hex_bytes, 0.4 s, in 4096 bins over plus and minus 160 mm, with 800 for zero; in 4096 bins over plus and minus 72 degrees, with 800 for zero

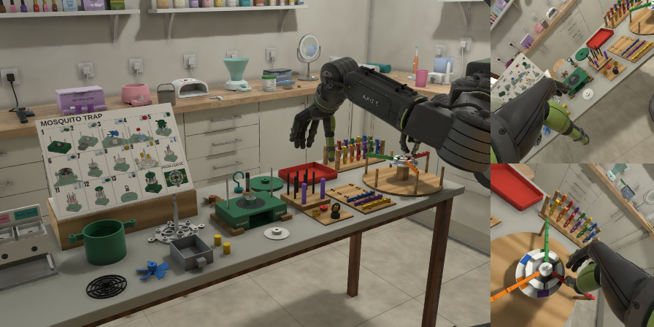R 621 543 1653, -1 100 -1, -53 0 85, 13, tips 13 32 124, 23 61 125, 6 61 125, -10 40 66, -21 39 60. L 171 335 1045, 0 100 0, 36 0 -93, 96, tips 15 12 123, 21 -106 124, 4 -106 125, -13 -107 122, -28 -104 102. Base. Camera 646, -1 33 94, 100 2 0

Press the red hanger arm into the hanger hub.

80B807711800800800D7080E7F480280080080080080E8008008008008008008008027EB802800800800000800800800800800800800800800800800800800800800800800800
